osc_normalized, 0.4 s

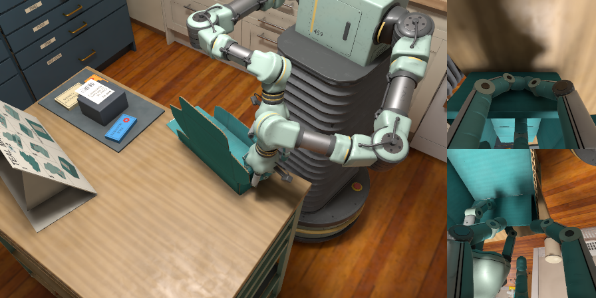R 467 91 107, 20 24 -95, -72 69 3, 61, tips 0 -32 146, 20 11 147, -52 30 146. L 538 102 39, 1 -15 -99, 89 46 -6, 9, tips 0 9 143, 5 2 140, -20 -13 145. Base. Camera 1103 551 1031, -44 -46 -77, -71 70 -1

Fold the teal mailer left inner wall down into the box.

[0.016, 0.058, -0.018, 0.015, -0.005, 0.017, 0.26, 0.000, 0.030, 0.000, -0.027, -0.021, 0.000, 0.000, 0.000, 0.000, 0.000, 0.000, 0.000, 0.000, 0.000, 0.000, 0.75, 0.000, 0.000, 0.000, 0.000, 0.000, 0.000, 0.000, 0.000, 0.000, 0.000, 0.000, 0.000]
